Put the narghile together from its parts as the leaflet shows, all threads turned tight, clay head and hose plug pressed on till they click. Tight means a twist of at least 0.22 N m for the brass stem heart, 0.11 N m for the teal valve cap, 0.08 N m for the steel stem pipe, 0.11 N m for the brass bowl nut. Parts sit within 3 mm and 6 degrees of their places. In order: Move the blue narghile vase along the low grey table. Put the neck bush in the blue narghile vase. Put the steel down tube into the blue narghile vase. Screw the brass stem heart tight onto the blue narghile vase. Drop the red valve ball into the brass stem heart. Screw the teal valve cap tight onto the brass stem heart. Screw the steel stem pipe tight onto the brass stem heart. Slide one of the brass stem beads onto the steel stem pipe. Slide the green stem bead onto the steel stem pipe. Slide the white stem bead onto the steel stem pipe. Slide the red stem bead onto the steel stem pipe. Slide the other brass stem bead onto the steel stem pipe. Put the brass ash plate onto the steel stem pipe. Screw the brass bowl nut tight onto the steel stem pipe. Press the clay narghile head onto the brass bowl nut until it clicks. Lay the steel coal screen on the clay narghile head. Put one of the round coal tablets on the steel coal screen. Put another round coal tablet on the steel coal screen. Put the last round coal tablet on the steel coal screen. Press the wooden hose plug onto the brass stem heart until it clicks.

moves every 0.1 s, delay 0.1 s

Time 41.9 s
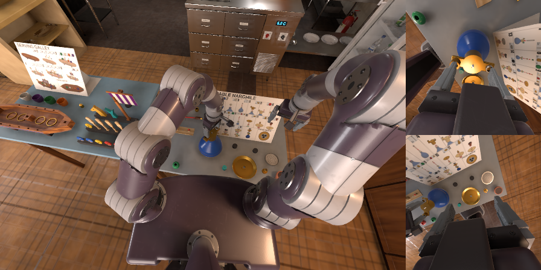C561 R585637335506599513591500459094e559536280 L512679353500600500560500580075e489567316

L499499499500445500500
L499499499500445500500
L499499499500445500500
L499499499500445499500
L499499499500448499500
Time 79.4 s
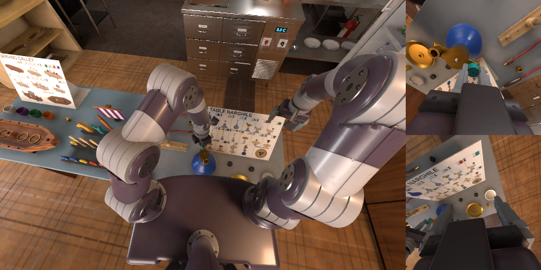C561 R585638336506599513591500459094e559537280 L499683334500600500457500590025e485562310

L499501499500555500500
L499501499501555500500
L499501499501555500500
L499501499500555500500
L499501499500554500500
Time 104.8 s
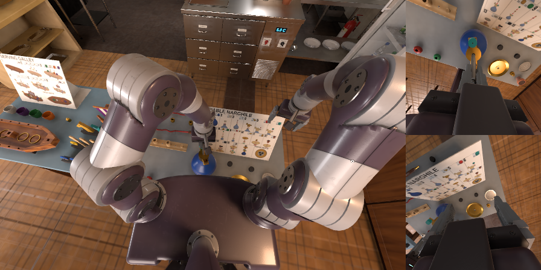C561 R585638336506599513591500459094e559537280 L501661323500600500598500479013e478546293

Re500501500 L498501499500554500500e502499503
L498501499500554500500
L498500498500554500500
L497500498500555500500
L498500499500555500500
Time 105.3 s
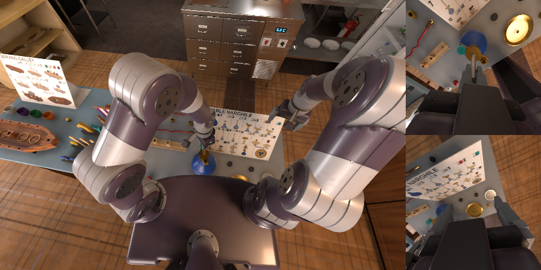C561 R585638336505599513591500459094e559538280 L501661323500600500542500409013e479546293

L498501499500554500500
L498501499500554500500
L498500498500555500500
L498500498500554500500
L498500499500554500500
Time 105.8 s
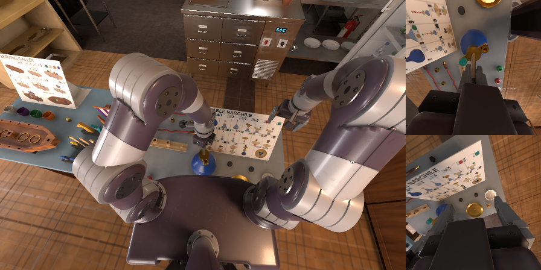C561 R585638336506599513591500459094e559538280 L501661323500600500444500417013e479546293

L498500499500555500500
L498500498500555500500
L498500498500554500500
L498500498500555500500
L498500498500550500500
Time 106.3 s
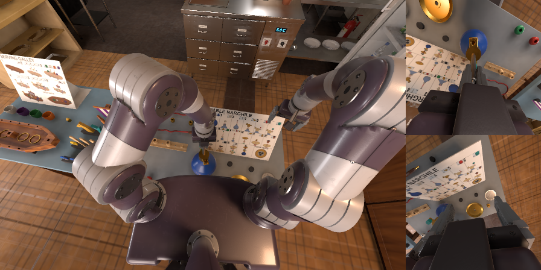C561 R585638336506599513591500459094e559538280 L501662323500600500400500506013e479546293

L498500498500531500500
L498500498500511500500
L498500498500502500500
hold
L498501499500500500515
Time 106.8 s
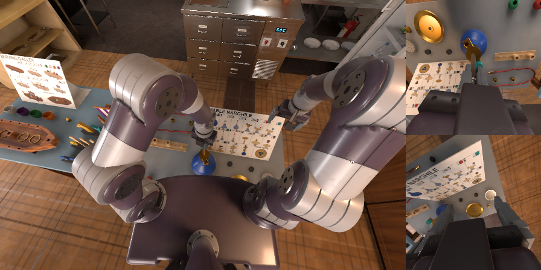C561 R585638336506599513591500459094e559538280 L502662323500600500410500543013e479546293

hold
hold
L499499499
L499499499500496500500
L499498499500476500500
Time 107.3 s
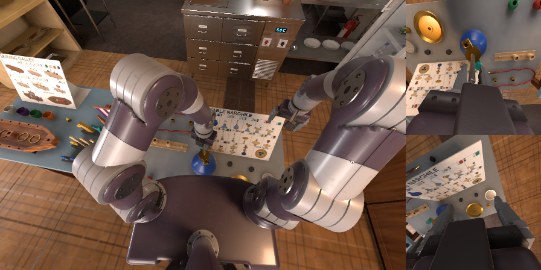C561 R585638336506599513591500459094e559538280 L501662323500600500409500543028e479546293

L500498500500456499500
L500498500500448499500
L499499499500445500500
L499499499500445500500
L499500499499446500500
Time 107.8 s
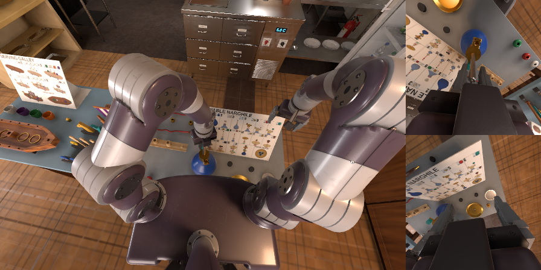C561 R585638336506599513591500459094e559538280 L501661323500600501413500451028e479546293

L499500499499444500500
L499499499500445500500
L500499499500445500500
L500499499500445500500
L499499499500446500500
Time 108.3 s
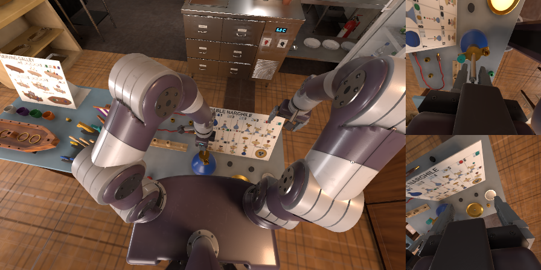C561 R585638336506599513591500459094e559538280 L502661323500600500500500400028e479546293

L499500499500446500500
L499500499500445500500
L499499499500445499500
L499499499500445499500
L499499499499445500500
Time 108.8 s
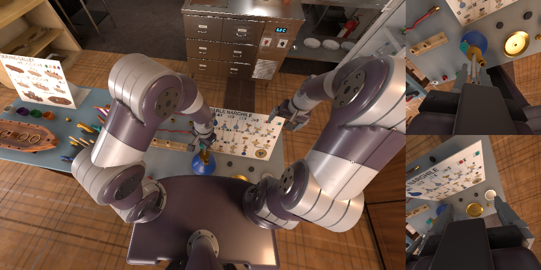C561 R585638336506599513591500459094e559538280 L501661323500600501580500440028e479546293

L499499499499445500500
L500500500500445499500
L500500499500446499500
L499499499500445500500
L499499499500445500500
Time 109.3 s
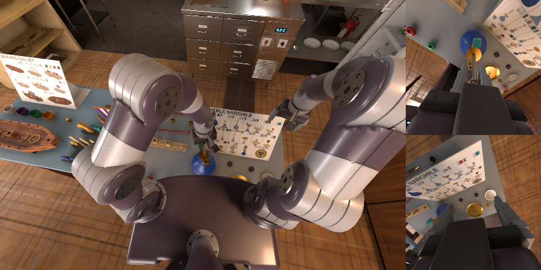C561 R585638336506599513591500459094e559538280 L501661323500600500588500548028e479546293

L499499499500445500500
L499499499500446500500
L499500499500445500500
L500500499500445499500
L500499499500445499500
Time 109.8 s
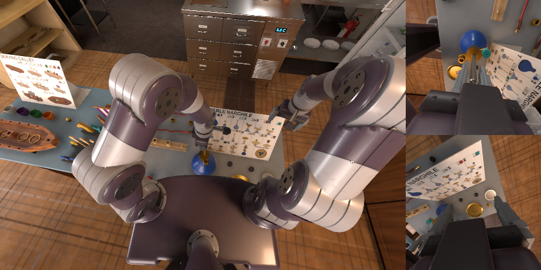C561 R585638336506599513591500459094e559538280 L501662323500600500513500599028e479546293

L499499499500446500500
L499499499500449500500
L499499499500469500500
L499499499500489500500
hold
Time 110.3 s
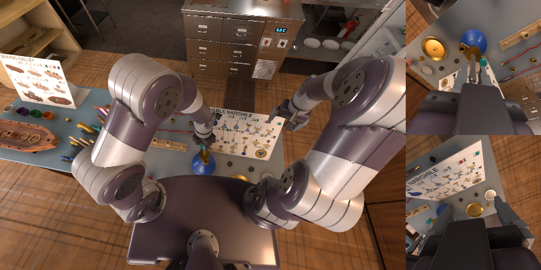C561 R585638336506599513591500459094e559538280 L501661323500600500437500578028e479546293

hold
L500500500
L501500500500500500472
hold
hold
hold
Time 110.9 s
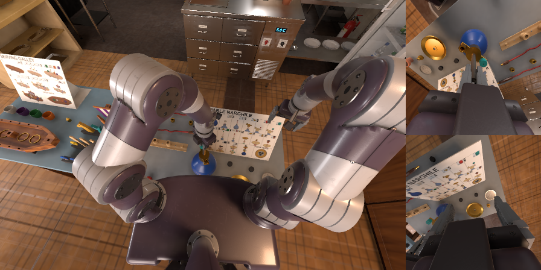C561 R585638336506599513591500459094e559538280 L502662323500600500437500578013e479546293

L499499500500504500500
L499500500500523500500
L499500500500544500500
L499500500501553500500
L499501500501555500500
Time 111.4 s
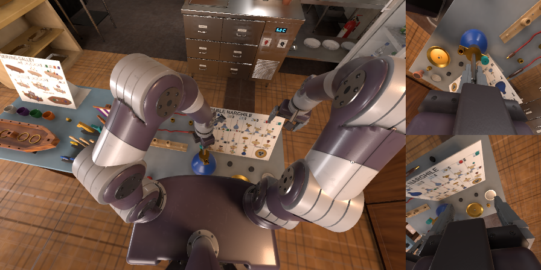C561 R585638336506599513591500459094e559538280 L502662323500600500467500594013e479546293

L499501500500554500500
L499501500500555500500
L499501499501555500500
L499501499501555500500
L499501500500555500500
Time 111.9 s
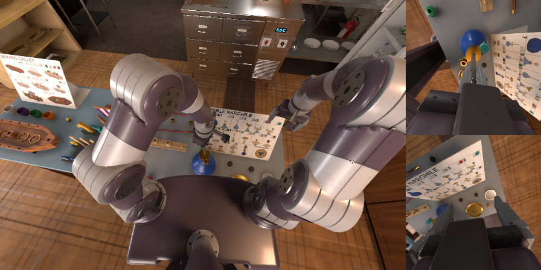C561 R585638336506599513591500459094e559538280 L502662323500600500565500576013e479546293

L499501500500554500500
L499501499501555500500
L499501499501555500500
L499501500501555500500
L499501500501555500500
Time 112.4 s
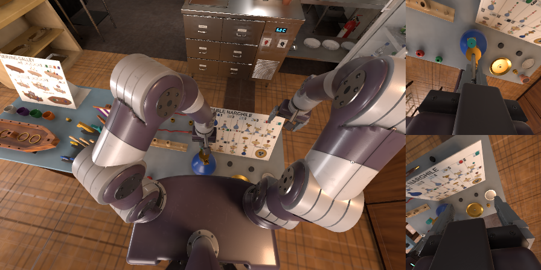C561 R585638336506599513591500459094e559538280 L502662323500600500598500483013e479546293

L499501499501556500500
L499501499501555500500
L499501500501555499500
L499501500501555499500
L499501499501554500500
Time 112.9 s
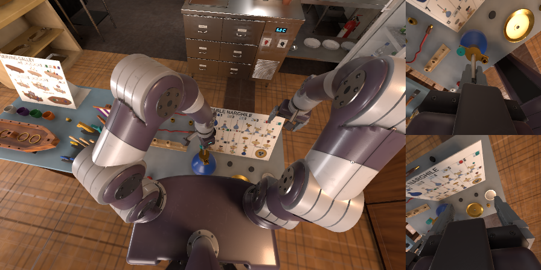C561 R585638336506599513591500459094e559538280 L502662323500600500534500406013e479546293

L499501500501554500500
L499501500500554500500
L499501500501555500500
L499501500501555500500
L499501500501555500500
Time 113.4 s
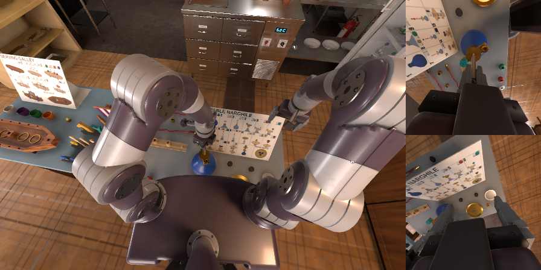C561 R585638336506599513591500459094e559538280 L502662323500600500437500423013e479546293

L499501500501555500500
L499501500501554500500
L499501500501554499500
L499501500501551499500
L499501500501532500500
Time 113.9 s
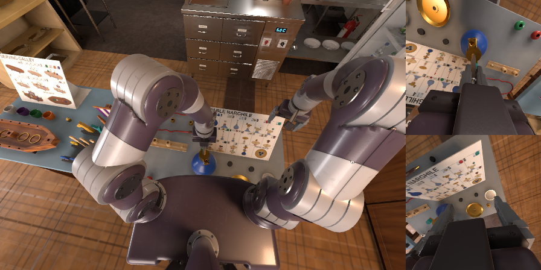C561 R585638336506599513591500459094e559538280 L502662323500600500401500515013e479546293

L499501500501511500500
hold
hold
L499501500500500500515
hold
